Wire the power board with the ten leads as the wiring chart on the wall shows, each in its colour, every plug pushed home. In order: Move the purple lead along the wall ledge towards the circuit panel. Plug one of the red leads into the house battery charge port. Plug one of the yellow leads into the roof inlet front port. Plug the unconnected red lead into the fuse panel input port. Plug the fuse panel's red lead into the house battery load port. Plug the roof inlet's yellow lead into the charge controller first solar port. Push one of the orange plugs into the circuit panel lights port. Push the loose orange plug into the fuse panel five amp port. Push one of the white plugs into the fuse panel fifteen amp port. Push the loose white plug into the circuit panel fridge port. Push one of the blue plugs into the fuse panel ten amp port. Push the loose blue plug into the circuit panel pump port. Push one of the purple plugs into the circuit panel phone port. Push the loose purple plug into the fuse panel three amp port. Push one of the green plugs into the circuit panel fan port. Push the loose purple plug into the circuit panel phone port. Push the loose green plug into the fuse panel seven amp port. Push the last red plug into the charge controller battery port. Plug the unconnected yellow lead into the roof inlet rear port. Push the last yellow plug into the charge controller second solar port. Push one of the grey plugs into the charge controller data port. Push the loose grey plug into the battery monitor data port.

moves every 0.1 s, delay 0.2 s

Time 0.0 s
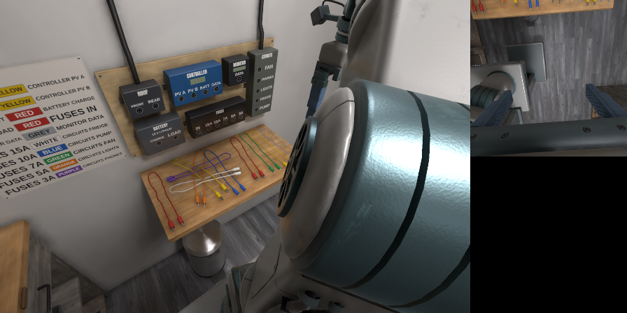C543 R548559346500600499583500556110e519523267 E466543

hold
B500500498
B500500494
B500500487
B500500480
B500500474
B500500468
B500500463
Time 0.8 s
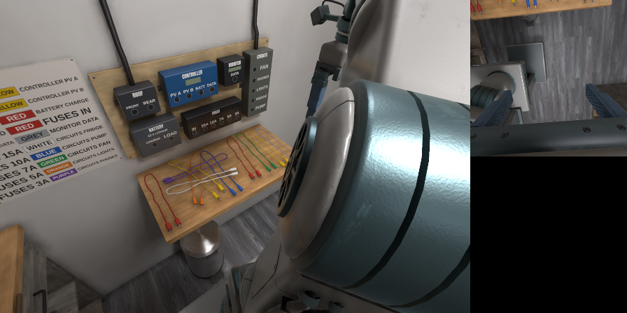C543 R548559346500600499583500556110e519523267 E466543

R501500500 B500500457
B500500452
B500500446
B500500442
B500500437
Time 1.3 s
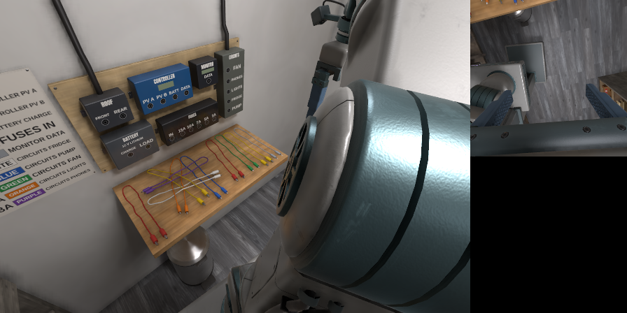C543 R548559346500600499583500556110e519523267 E466543

B500500433
B500500429
B500500426
B500500422
B500500419
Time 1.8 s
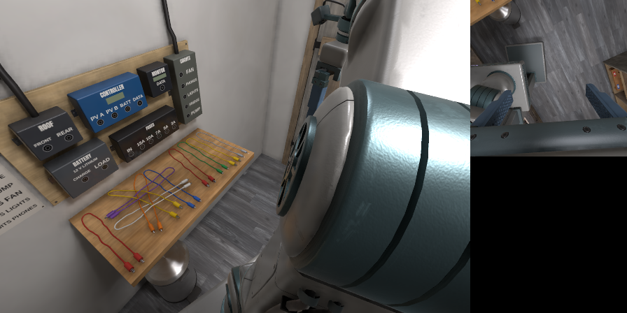C543 R548559346500600499583500556110e519523267 E466543

B500500417
B500500415
B500500414
B500500413
B500500412
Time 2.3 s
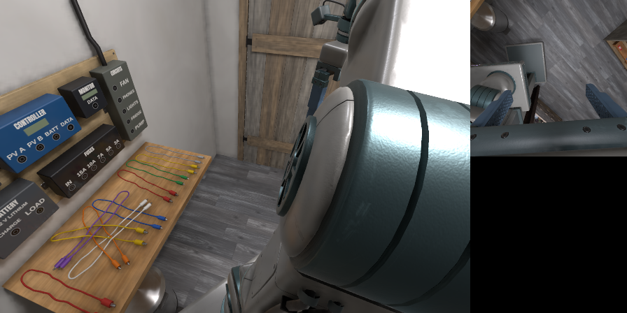C543 R548559346500600499583500556110e519523267 E466543

B500500412
B500500412
B500500414
B500500415
B500500417
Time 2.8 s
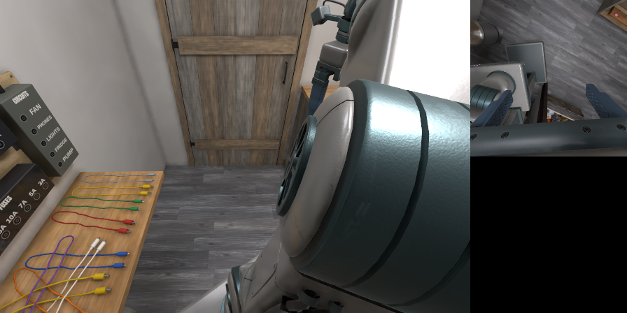C543 R548559346500600499583500556110e519523267 E466543

B500500419
B500500422
B500500425
B500500429
B500500433
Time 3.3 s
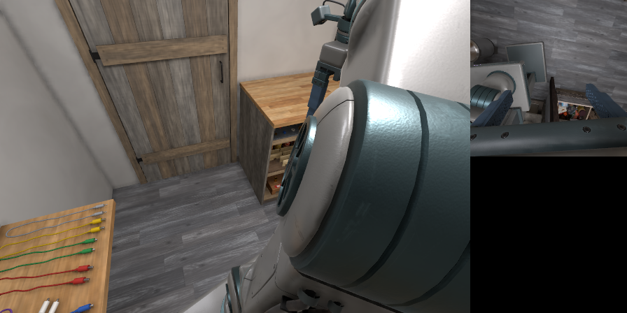C543 R548559346500600499583500556110e519523267 E466543

B500500438
B500500442
B500500447
B500500453
B500500458
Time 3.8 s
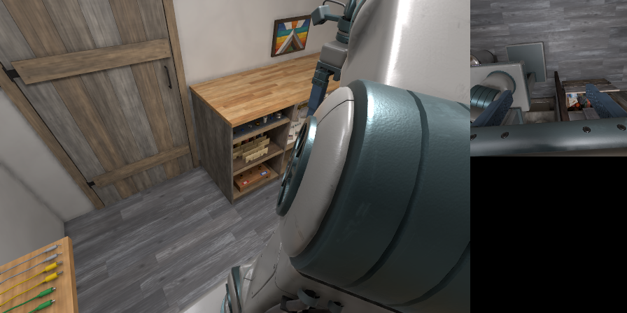C543 R548559346500600499583500556110e519523267 E466543

B500500464
B500500469
B500500476
B500500482
R499500500 B500500488
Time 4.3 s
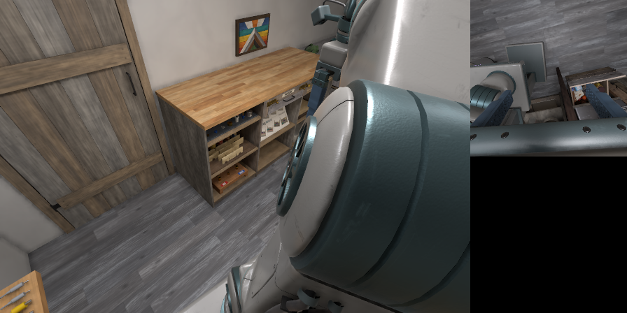C543 R548559346500600499583500556110e519523267 E466543

hold
B505500499
B516500501
B531500501
B544500501
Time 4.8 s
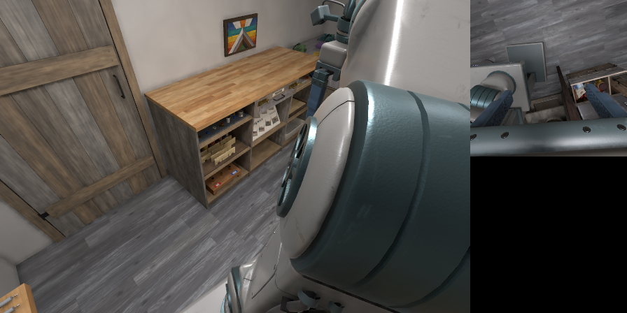C543 R548559346500600500583500556110e518523268 E466543

B553500501
B559500501
B561500501
B558500500
B551500500
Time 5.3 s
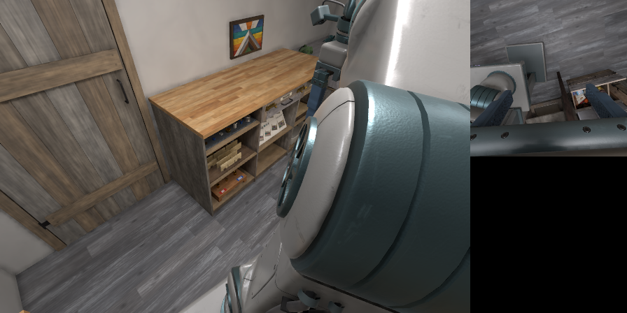C543 R548559346500600500583500556110e519523267 E466543

B541500500
B529500501
B515500500
B504500502
B499500508
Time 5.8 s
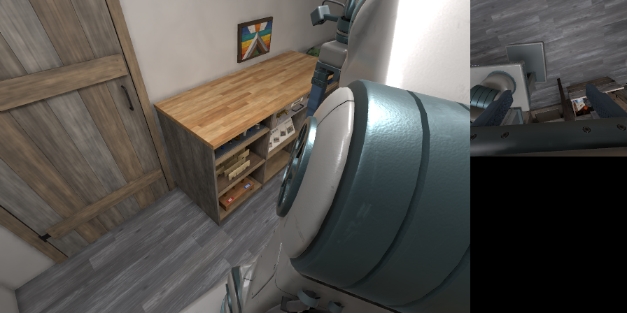C543 R548559346500600499583500556110e519523267 E466543

B499500517
B499500525
R499500501 B500500532
B500500539
B500500546
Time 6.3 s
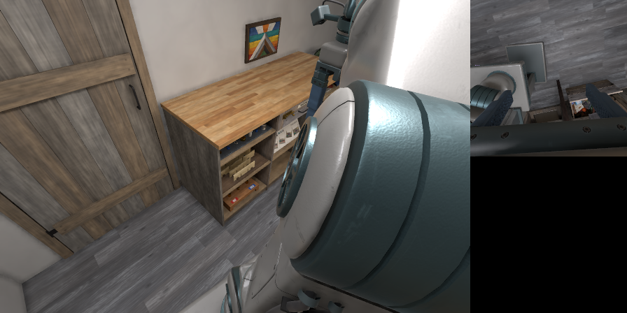C543 R548559346500600499583500556110e519523267 E466543

B500500552
B500500558
B500500563
R499500500 B500500568
B500500573
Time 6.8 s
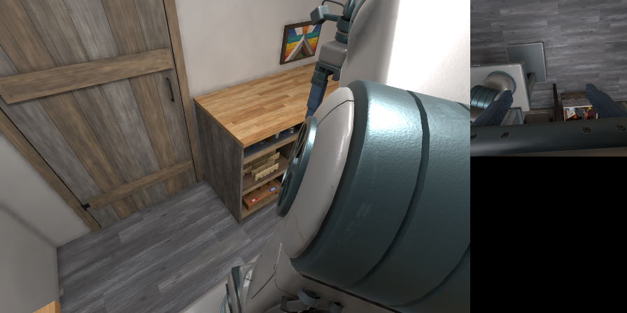C543 R548559346500600499583500556110e519523267 E466543

B500500577
B500500580
B500500583
B500500585
B500500586
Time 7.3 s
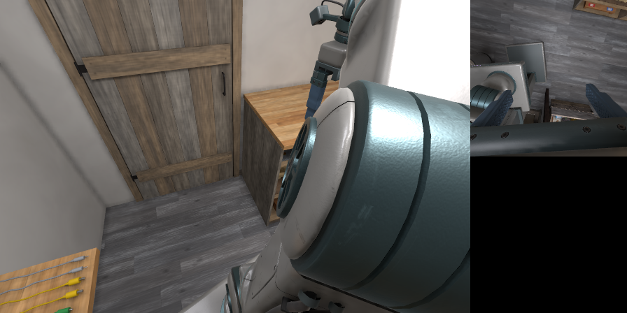C543 R548559346500600499583500556110e519523267 E466543

B500500586
B500500586
B500500585
B500500583
B500500581
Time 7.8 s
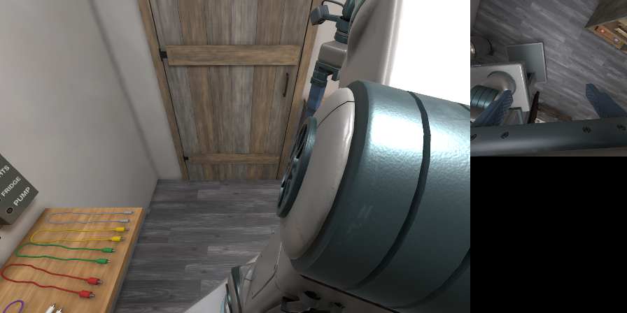C543 R548559346500600499583500556110e519523267 E466543

B500500577
B500500574
B500500569
B500500564
B500500558
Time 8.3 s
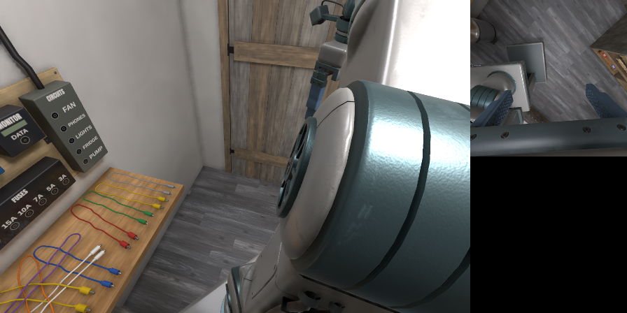C543 R548559346500600499583500556110e519523267 E466543

B500500552
B500500546
B500500539
R501500500 B500500532
B500500525
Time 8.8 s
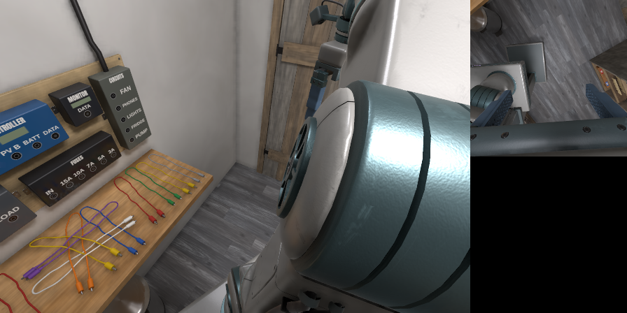C543 R548559346500600499583500556110e519523267 E466543

B500500517
B500500509
hold
hold
hold
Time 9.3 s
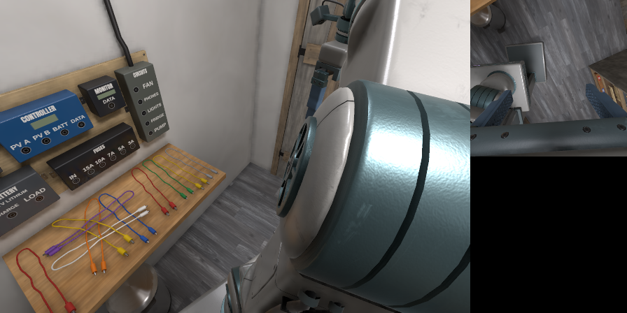C543 R548559346500600499583500556110e519523267 E466543

B500500500 E506500
E528500
E560500
E593500
E618500
E629500
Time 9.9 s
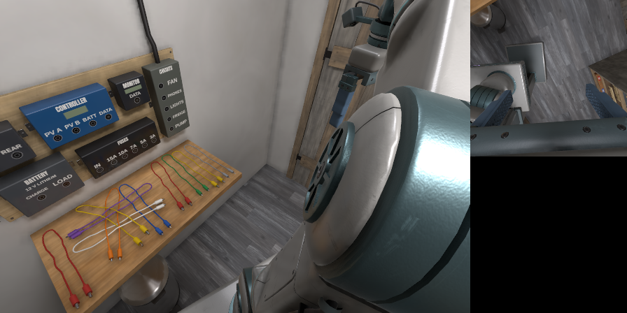C543 R564559338500600499590500544110e524523264 E474543

E623500
E602500
E568500
hold
hold
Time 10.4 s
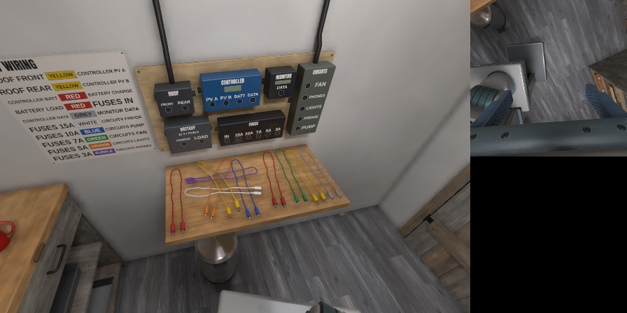C543 R615559280500600500599500483110e539523243 E510543

hold
hold
hold
hold
R496504505501499500500
R491509511502499499500
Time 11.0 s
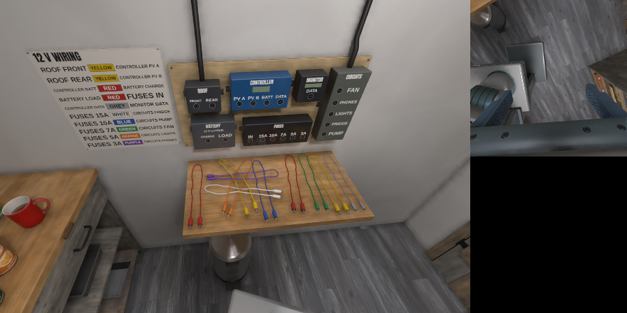C543 R619559270500600500597500475110e540523240 E515543

R482517520504498499500
R476523528506497499500
R472527533507496499500
R470529535507496499500
R469530535508496498500
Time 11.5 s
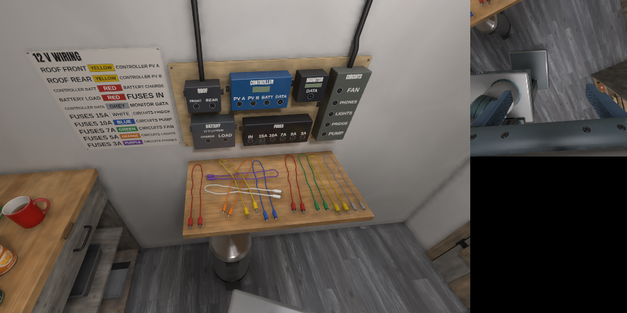C543 R611567280501600506598500479110e536524234 E515543

R469530536508495499500
R469529536508495499500
R469530536508496499500
R469530536508496499500
R469529536508495500500
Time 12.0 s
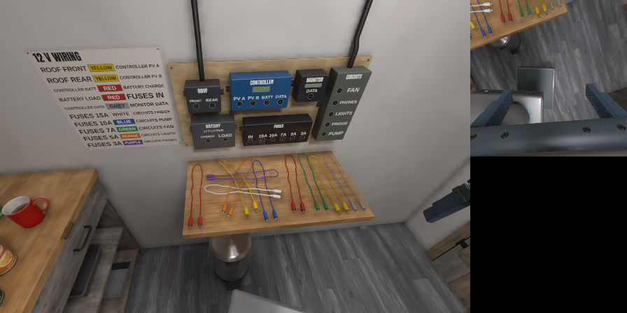C543 R594583299503598520599500487110e531527226 E515543

R470529536508495500500
R470530536508496500500
R469530536508496500500
R469530536508496500500
R469530536509495500500
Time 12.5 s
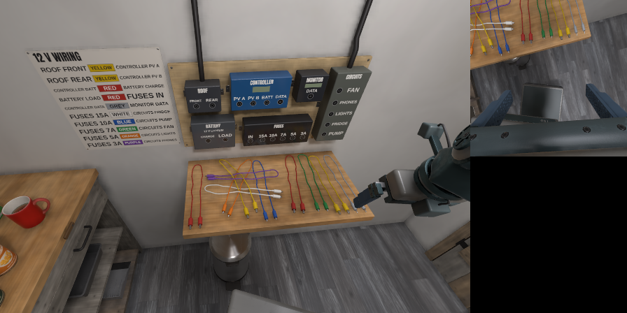C543 R578600318502594533600500495110e532527225 E515543

R469529536509495500500
R470529536508496500500
R470530537508496500500
R471529535508496500500
R474526531507496500500
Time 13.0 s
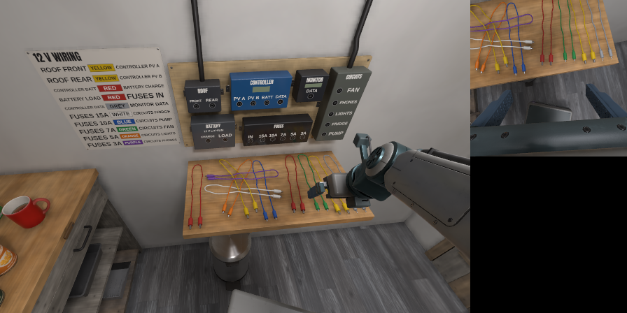C543 R561616337499589546600500503110e538524234 E515543

R480519524505497500500
R488512516504498500500
R494505507
R498501502
hold
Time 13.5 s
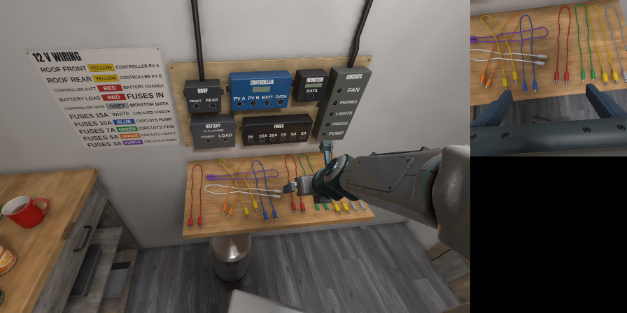C543 R550627350496584554600499508110e543522249 E515543

hold
hold
hold
R500504505500502501460
R499509511499504501460
R498512516499505500460
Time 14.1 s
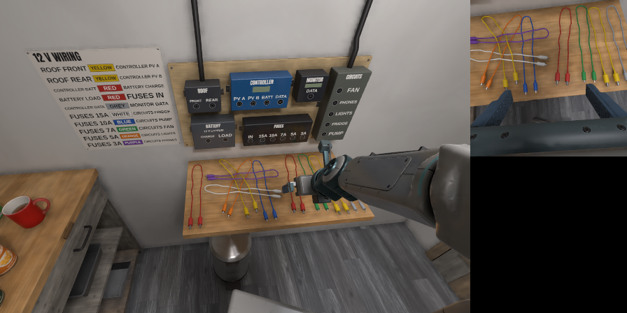C543 R550627350496584555600499508110e544522250 E515543

R498513517499506500460
R499514517500507500460
R499514517500507500481
R498515519499507500500
R497515520499507500500e495505531
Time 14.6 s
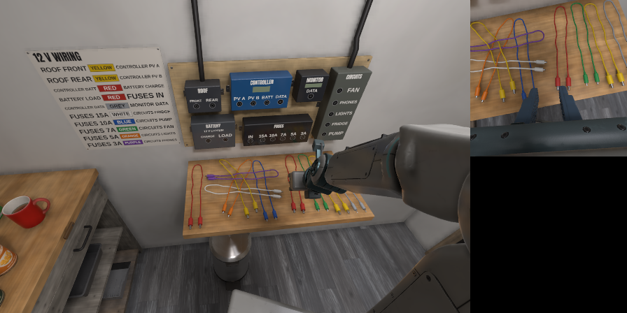C543 R550633358501584554600500498030e545522263 E515543

R497516521500508500500e490507531
R499516520500509500500e486508530
R498519524499510500500e479511536
R498526533499513501500e470518546
R497532540498515501500
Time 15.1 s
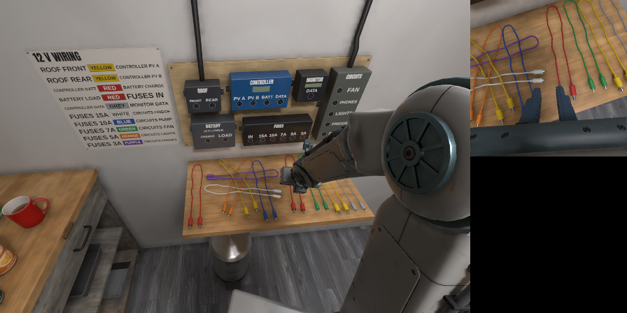C543 R548641368508585552599500484021e541525280 E515543

R496534542498516500500
R496534542499517500500
R496536543499518501500
R496535542499517501500
R497530537499515501500
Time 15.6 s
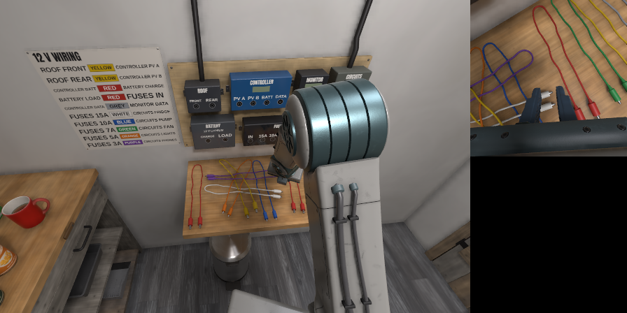C543 R546658389521587545591500458021e526540306 E515543

R497522529500511501500
R498513519500506501500
R499506510500503501500
R500501504
hold
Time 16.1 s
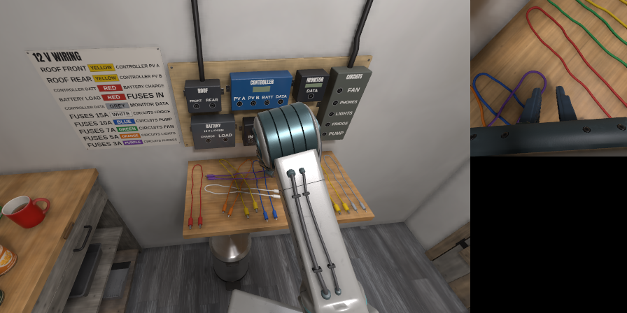C543 R545672406530588537579500438021e520557323 E515543

hold
R502503503
R504507507
R506511510
R507512510
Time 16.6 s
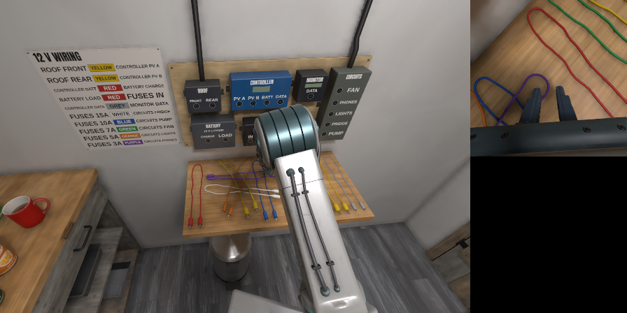C543 R545673408530588537578500437021e521558325 E515543

R505511507
R503509504
R501505502
hold
hold
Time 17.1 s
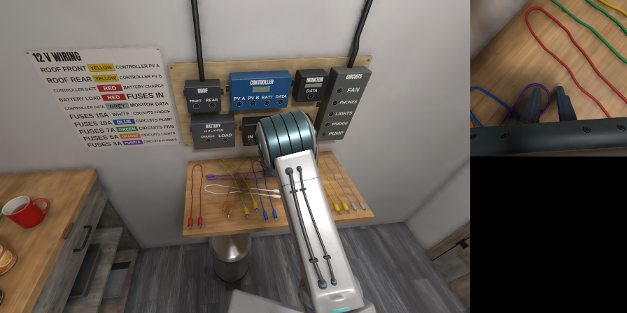C543 R548678412530588537578500437021e522563329 E515543

hold
R501500500500500500478
hold
hold
hold
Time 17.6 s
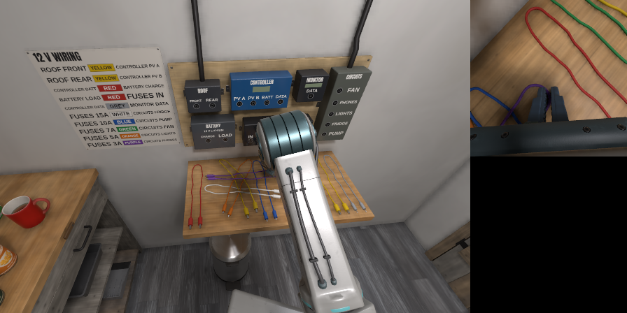C543 R548678412530588537578500437003e522564330 E515543

hold
R502498500
R508495500500499500500
R515493500500498500500
R522493500500496500500
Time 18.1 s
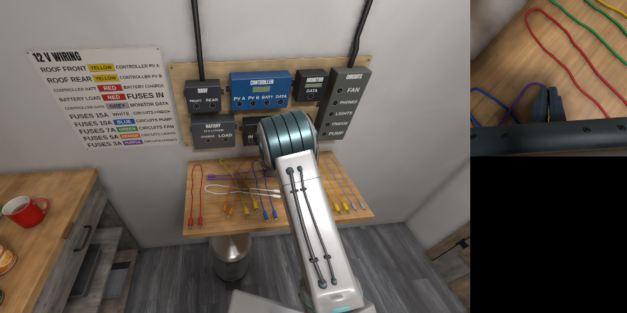C543 R548678412530588537578500437003e523564329 E515543

R528495500500494500500
R532496500500493500500
R534497499500492500500
R534497499500491500500
R534497499500492500500
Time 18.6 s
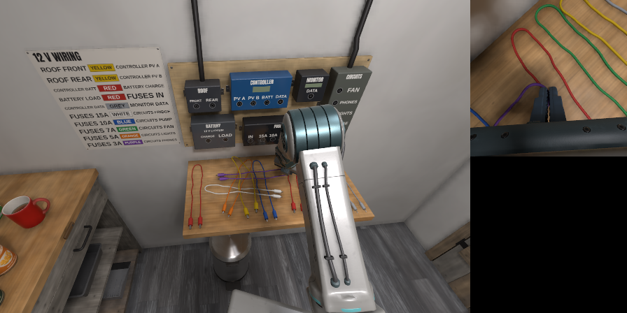C543 R562675412526588540584500445003e534560329 E515543

R534496499501492500500
R534497499501491500500
R534495498500492500500
R534492497500493500500
R531485495500494500500
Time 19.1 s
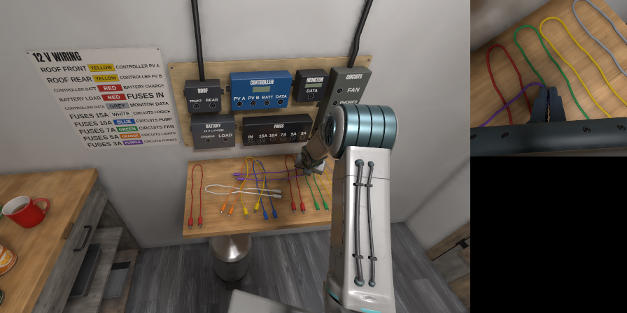C543 R580674412520588544591500460003e554558328 E515543

R527476492
R525468490500498500500
R523464488
R523462488
R522462488e520485470
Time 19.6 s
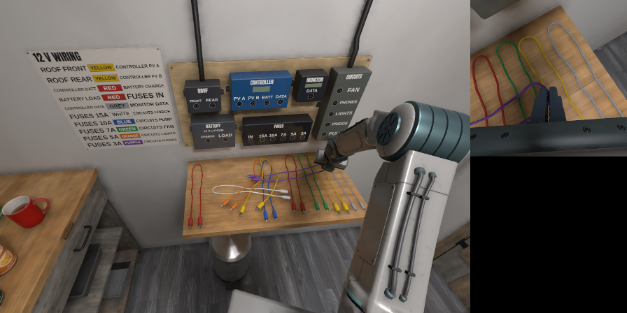C543 R595662408516588545594500467003e572553318 E515543

R521462488e518486471
R521464488e513487474
R517471491e508490480
R512480494
R507489497
